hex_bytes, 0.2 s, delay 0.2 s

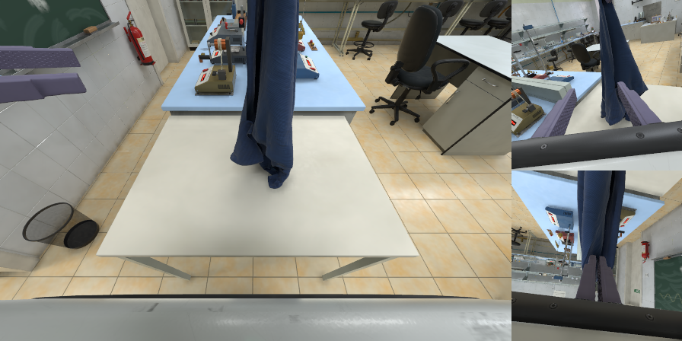R 27 -59 376, -10 51 85, -99 -3 -10, 5. L -281 109 277, 81 18 56, 56 9 -83, 76. Base. Head 0 52. Camera 1356, 0 79 62, 100 0 0

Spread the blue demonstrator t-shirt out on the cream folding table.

6207E07417E57037EDFA280080080080080080068A800800800800800
